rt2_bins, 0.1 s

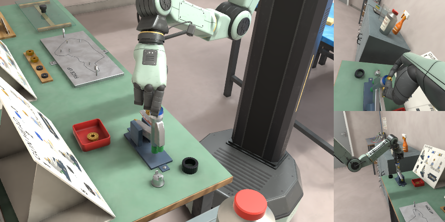R 696 6 168, -1 0 -100, 81 58 0, 4, tips 23 38 128, 24 71 131, 8 53 79, -13 49 71. Base. Camera 1302 503 747, -64 -48 -60, -63 77 5

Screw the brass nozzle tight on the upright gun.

0 127 127 128 127 128 100 255 128 128 128 128 128 128 128 128 128 128 128 128 128 128 128
